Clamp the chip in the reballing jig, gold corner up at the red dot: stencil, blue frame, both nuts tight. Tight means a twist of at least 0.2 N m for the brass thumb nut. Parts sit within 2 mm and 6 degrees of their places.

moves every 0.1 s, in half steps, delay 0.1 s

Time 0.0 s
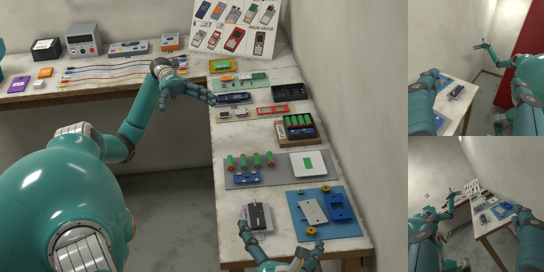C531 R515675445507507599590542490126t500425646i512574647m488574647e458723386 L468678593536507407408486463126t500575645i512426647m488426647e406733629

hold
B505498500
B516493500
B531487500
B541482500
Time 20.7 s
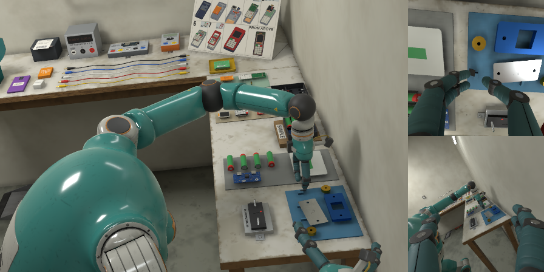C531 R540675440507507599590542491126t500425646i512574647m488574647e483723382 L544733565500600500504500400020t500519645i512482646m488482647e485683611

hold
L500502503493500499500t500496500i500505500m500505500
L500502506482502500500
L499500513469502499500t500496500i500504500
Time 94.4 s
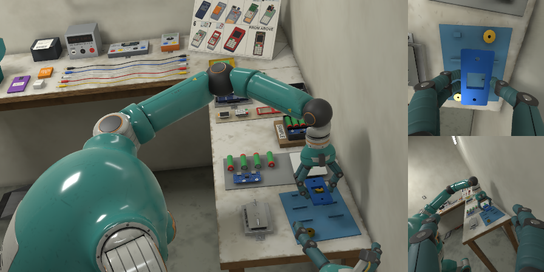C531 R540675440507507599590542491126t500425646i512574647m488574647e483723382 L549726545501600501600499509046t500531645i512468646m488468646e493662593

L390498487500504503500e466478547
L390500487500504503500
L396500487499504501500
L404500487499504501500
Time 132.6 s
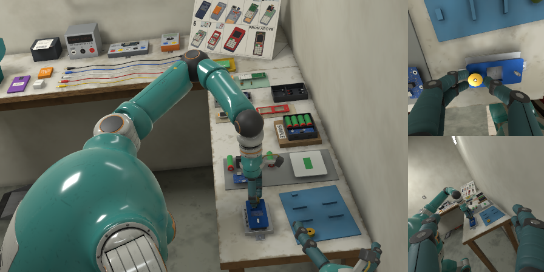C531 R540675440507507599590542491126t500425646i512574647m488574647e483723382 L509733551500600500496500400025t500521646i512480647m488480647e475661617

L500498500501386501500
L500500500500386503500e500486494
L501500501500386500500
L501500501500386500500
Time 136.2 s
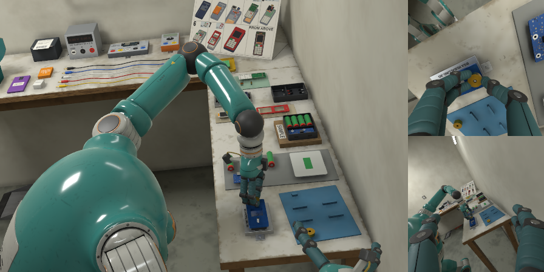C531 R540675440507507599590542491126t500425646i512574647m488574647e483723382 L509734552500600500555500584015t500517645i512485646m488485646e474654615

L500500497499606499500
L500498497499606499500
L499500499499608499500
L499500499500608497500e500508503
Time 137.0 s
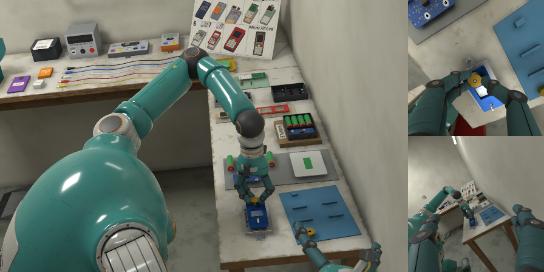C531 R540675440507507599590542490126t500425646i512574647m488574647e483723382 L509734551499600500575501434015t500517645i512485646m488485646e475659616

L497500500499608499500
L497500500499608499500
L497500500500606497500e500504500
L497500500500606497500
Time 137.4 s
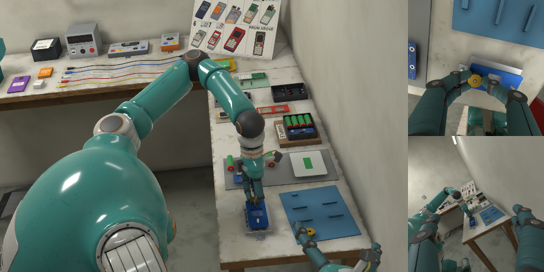C531 R541675440507507599590542490126t500425646i512574647m488574647e483723382 L509734551499600500514500401015t500517645i512485646m488485646e475661617

L499500501500608500500
L499500501500608500500e500506503
L499500501499600499500
L499500501499564499500
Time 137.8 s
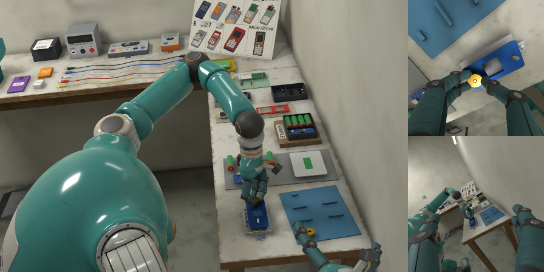C531 R540675440507507599590542491126t500425646i512574647m488574647e483723382 L509734551500600500432500427014t500517645i512484646m488485646e475662617

hold
hold
hold
L500500500500524500500
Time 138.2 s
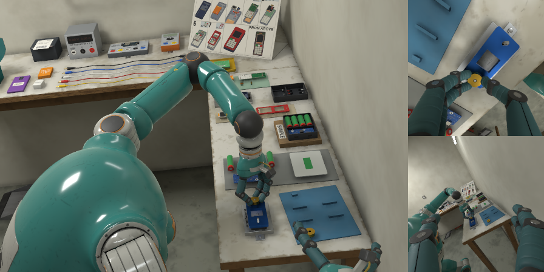C531 R540675440507507599590542491126t500425646i512574647m488574647e483723382 L509734551500600500420500441014t500516645i512484646m488486646e475663618

L500500500500548500500
L500500500500556500500
L500500500500552500500e500500500
L500500500500534500500
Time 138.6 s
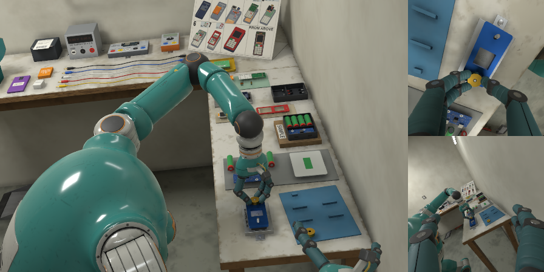C531 R540675440507507599590542491126t500425646i512574647m488574647e483723382 L508734551500600500407500464014t500516645i512484646m488486646e475664618

Lt500475487i500520491m500517493
L501500499
hold
L501500499500506500500
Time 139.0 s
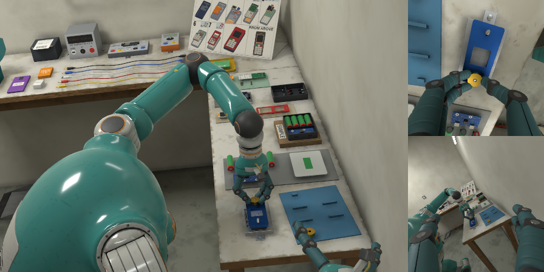C531 R540675440507507599590542491126t500425646i512574647m488574647e483723382 L508734551500600500402500478014t500516645i512484646m488486646e475663618

L501500499500526500500
L501500499499546499500
L501500499499556499500
L501500499500554500500e501498499
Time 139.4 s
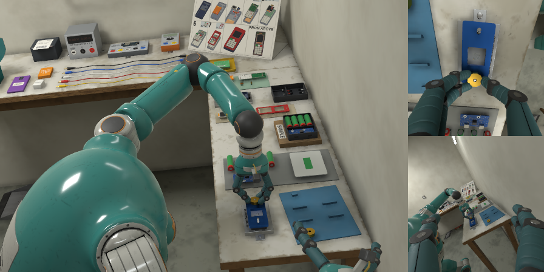C531 R540675440507507599590542490126t500425646i512574647m488574647e483723382 L508734552500600500400500505014t500516645i512483646m488487646e475664618

L501500499500534500500
L500500497500514500500
hold
hold
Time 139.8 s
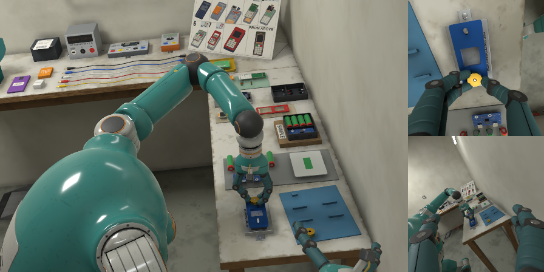C531 R540675440507507599590542490126t500425646i512574647m488574647e483723382 L508734552500600500402500519015t500516645i512483646m488487646e475664618

Lt500487495i500511496m500508497
Lt500499500i500501500m500501500
Lt500502500i500499500m500499500
L500498497t500502500i500498500m500497500
L500492497t500503500i500497500m500496500
L498484496t500505499i500494500m500492500
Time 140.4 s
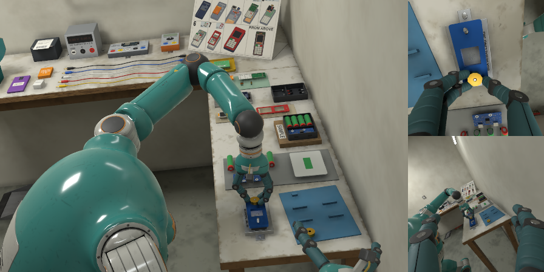C531 R540675440507507599590542490126t500425646i512574647m488574647e483723382 L509734552500600500402500520019t500520646i512481646m488485646e475664618

L500478497t500506499i500495500m500492500
L501478499500496500500t500504500i500497500m500493500
L508486494500480500500m500497500
L515494486500458500500
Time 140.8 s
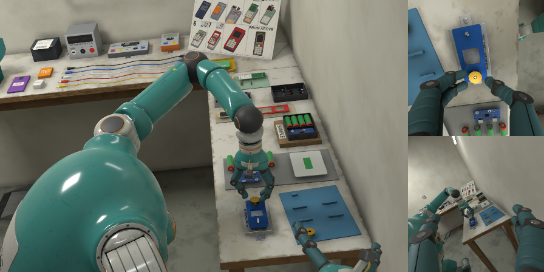C531 R540675440507507599590542490126t500425646i512574647m488574647e483723382 L509729551500600500401500517032t500525645i512476646m488476646e475662618

L527498476500432500500
L539498465501412501500e533490463
L550500454501402501500e543486447
L558500447500400500500
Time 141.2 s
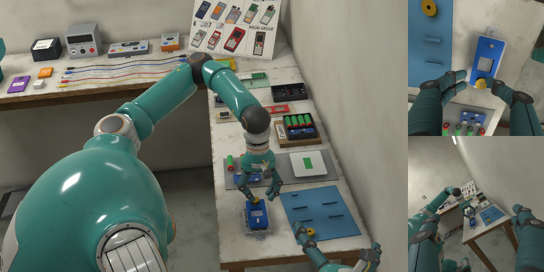C531 R540675440507507599590542490126t500425646i512574647m488574647e483723382 L514729546500600500404500472032t500525646i512476646m488476646e480661613

L561500444500398500500
L562498443500398500500
L562500443500398500500
L561502444500400500500e533496430
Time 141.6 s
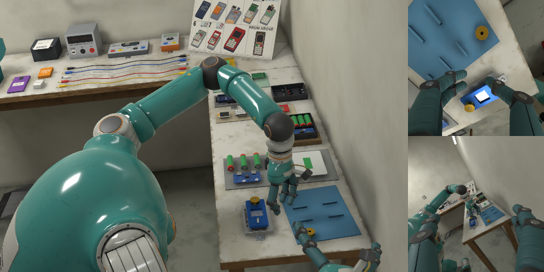C531 R540675440507507599590542490126t500425646i512574647m488574647e483723382 L529729533499600500458500409032t500525646i512476646m488476646e492660595

L551508452500400500500m500500501e525492436
L543514461500398500500
L531520471500402500500
L522518482500410497500
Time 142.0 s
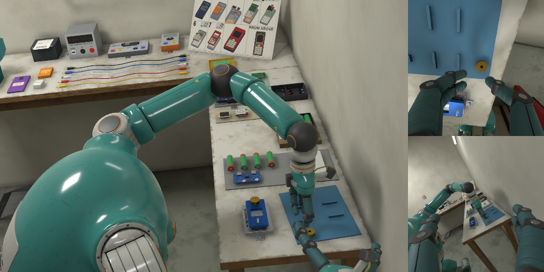C531 R540675440507507599590542490126t500425646i512574647m488574647e483723382 L540731523499600500533500405032t500525646i512476646m488476647e497660582

L510514492499430499500
L503506497500454500500
L500502500500478500500
hold
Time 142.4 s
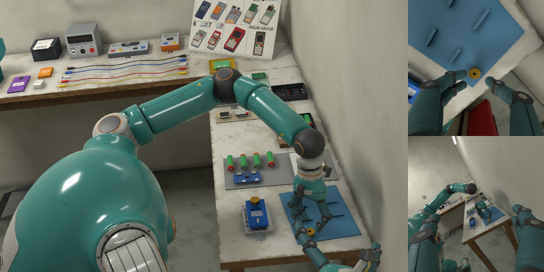C531 R540675440507507599590542490126t500425646i512574647m488574647e483723382 L542733521500600500570500428032t500525646i512476646m488476647e498661581

hold
hold
L499502501
L499506501
L499512501
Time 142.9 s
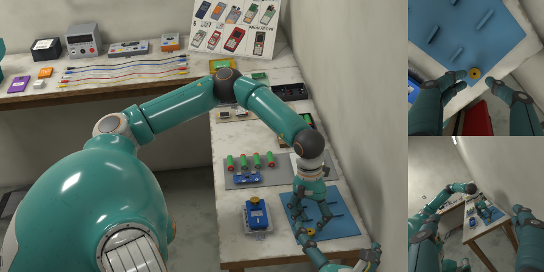C531 R540675440507507599590542490126t500425646i512574647m488574647e483723382 L541733521500600500571500430032t500525646i512476646m488476647e497661581

L499516501501500501500
L500520500
L500520500
L500520500
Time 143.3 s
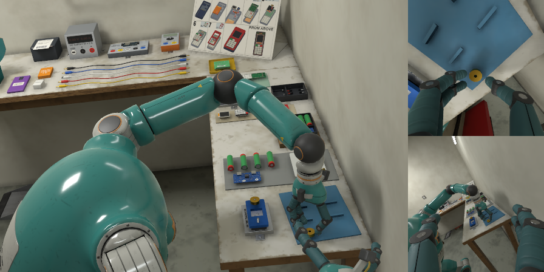C531 R540675440507507599590542490126t500425646i512574647m488574647e483723382 L541737521499600500571501430032t500525646i512476646m488476647e498663581

L500518500
L500514500
L500508500
hold
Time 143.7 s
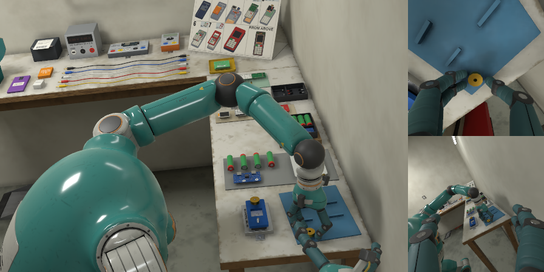C531 R540675440507507599590542490126t500425646i512574647m488574647e483723382 L541740521499600500571501430032t500525646i512476646m488476647e498664581

hold
Lt500495500i500505500m500506500
hold
Lt500495500
Lt500495500i500505500m500506499
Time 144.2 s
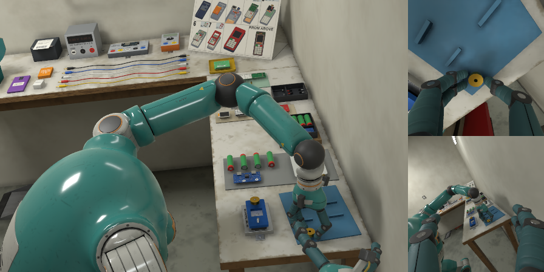C531 R540675440507507599590542491126t500425646i512574647m488574647e483723382 L541740521499600500571501430026t500522646i512480646m488477647e498664581

Lt500495500i500505500m500507499
Lt500497500i500505500
Lt500501500i500500499m500505500
Lt500498499i500502499m500501500
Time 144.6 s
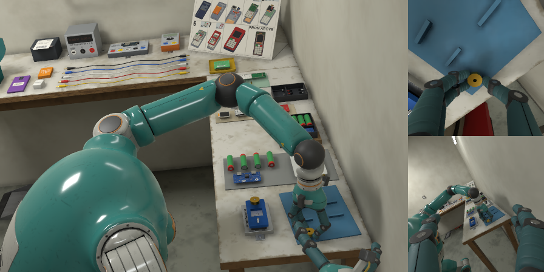C531 R540675440507507599590542491126t500425646i512574647m488574647e483723382 L541740521499600500571501430020t500519646i512481647m488483647e498664581

Lt500492497i500506498m500504498
Lt500486495i500510497m500508497
Lt500483493i500513496m500511496
hold
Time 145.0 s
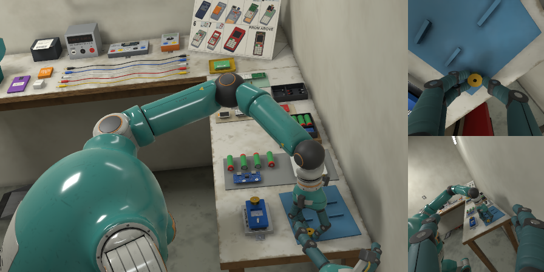C531 R540675440507507599590542491126t500425646i512574647m488574647e483723382 L541741521500600500571500430018t500518645i512481646m488484646e499664581

Lt500485494
hold
L500498500
L500492500
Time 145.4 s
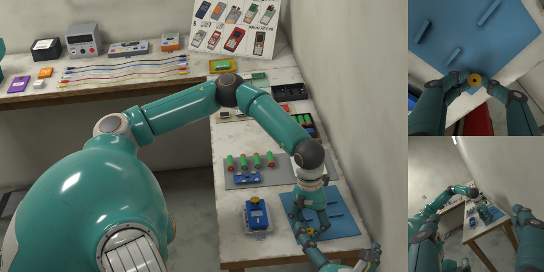C531 R540675440507507599590542491126t500425646i512574647m488574647e483723382 L541741521500600500571501430016t500516645i512482646m488484646e499664581

L500480500
L500464500
L496454502500488500500
L488450505500468500500
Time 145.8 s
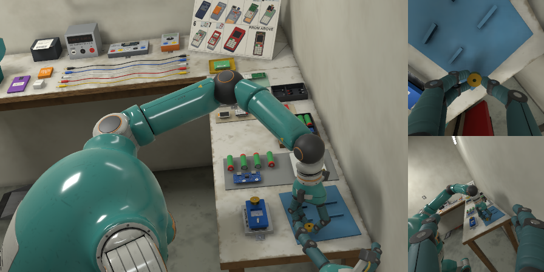C531 R540675440507507599590542491126t500425646i512574647m488574647e483723382 L541735521500600500572500431016t500516645i512481647m488484646e498662581

L474452508500444500500e481452515
L458458513499422501500
L447470517499408501500
L437484522500404503500
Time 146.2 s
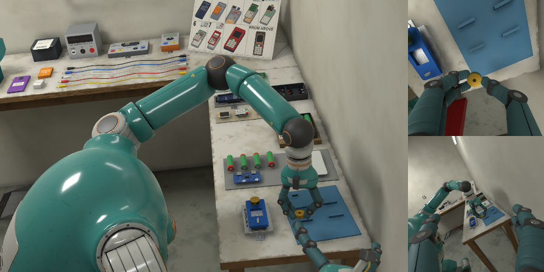C531 R540675440507507599590542491126t500425646i512574647m488574647e483723382 L533725524500600500598500480016t500516645i512481647m488484646e492651587

L432494522500402503500
L429498522500402503500
L432500522500402503500e466462529
L439500520500402503500e468462520
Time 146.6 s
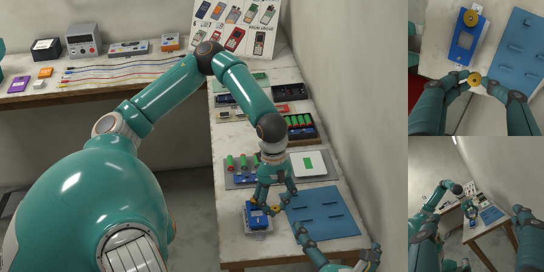C531 R540675440507507599590542491126t500425646i512574647m488574647e483723382 L519724529500600500590500543016t500516645i512481647m488484646e487645592

L451500515500406503500e474468511
L467502510500412503500e480474504
L481508507500430503500
L493512502499458501500
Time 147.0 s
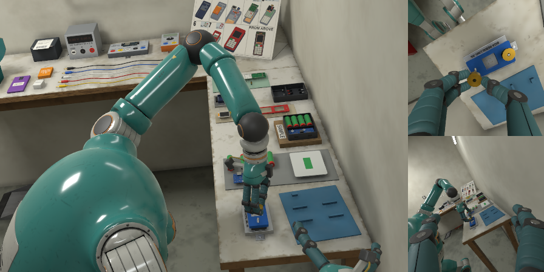C531 R540675440507507599590542491126t500425646i512574647m488574647e483723382 L510725532500600500539500592016t500516645i512481647m488484646e481637595

L497514500500482500500
L500514500
L501510499
hold
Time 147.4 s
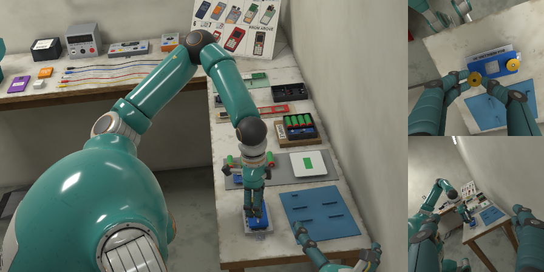C531 R540675440507507599590542491126t500425646i512574647m488574647e483723382 L509728532500600500532500595016t500516645i512481647m488484646e482638595

Lt500487495i500514495
hold
hold
L500498500499490501500
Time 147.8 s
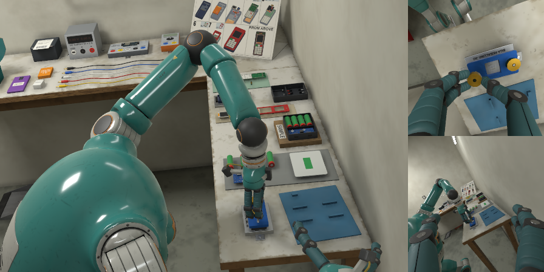C531 R540675440507507599590542490126t500425646i512574647m488574647e483723382 L509728532500600500532500595017t500517645i512482646m488484646e482638595

L500500500499478501500
L500502503500464500500
L500506503501456501500
L501510501501460501500
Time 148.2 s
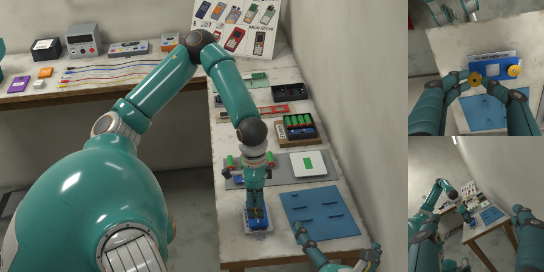C531 R540675440507507599590542490126t500425646i512574647m488574647e483723382 L509728532500600500512500599017t500517645i512482646m488484646e481637594

L501516501500468500500
L501518501500482500500
L500518500
L500514500
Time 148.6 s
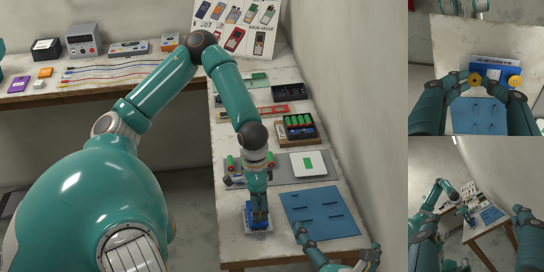C531 R540675440507507599590542490126t500425646i512574647m488574647e483723382 L510732532500600500492500600017t500517645i512482646m488484646e482637593

L500510500
hold
hold
L499500501500534500500t500487495i500512496
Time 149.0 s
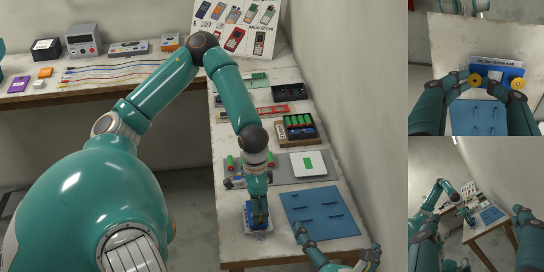C531 R540675440507507599590542491126t500425646i512574647m488574647e483723382 L510733532500600500493500600017t500517645i512482646m488484646e483638593

L500500500499568499500t500489496i500511497m500508497e502510510
L500500500499592499500t500490497i500510497
L499500501500606497500t500491497m500507498
L499502501500610497500
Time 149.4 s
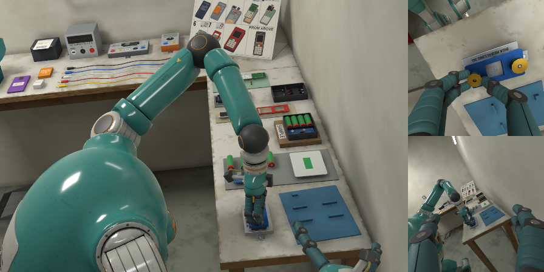C531 R540675440507507599590542490126t500425646i512574647m488574647e483723382 L510733532500600499545501589017t500517645i512481647m488484646e483640594

L499502501501612499500t500492497i500510497e506522511
L499502501501612499500i500509497m500507497
L499502501501612499500e505518510
L497502503499612499500
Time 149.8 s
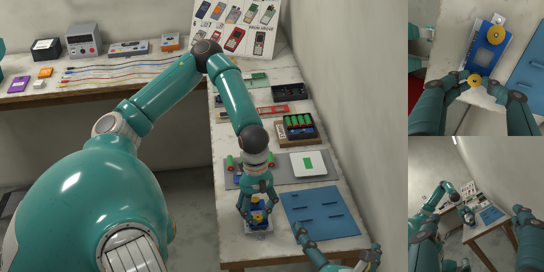C531 R540675440507507599590542491126t500425646i512574647m488574647e483723382 L510733531500600500599500516017t500517645i512482646m488484646e485646597

L499502504499612499500m500506498e503518508
L499500504501612499500i500508498m500505498
L500502503501612499500
L500502503500612497500e503520508
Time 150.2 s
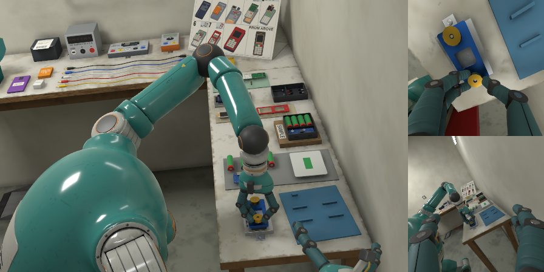C531 R540675440507507599590542491126t500425646i512574647m488574647e483723382 L510733531499600500578500437017t500518646i512482646m488484646e486651599

L500500503500612497500
L500502503500612497500e502514507
L500502503499612499500
L500502503499612499500
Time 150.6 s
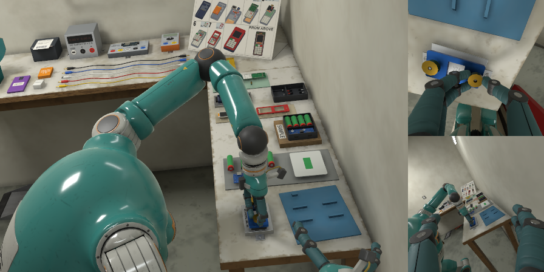C531 R540675440507507599590542491126t500425646i512574647m488574647e483723382 L509733531500600500515500401017t500518646i512483646m488485646e487653600

L500502503500612497500e502512504
L500500503500614497500
L500502503501614499500
L501502501500612500500e504516501
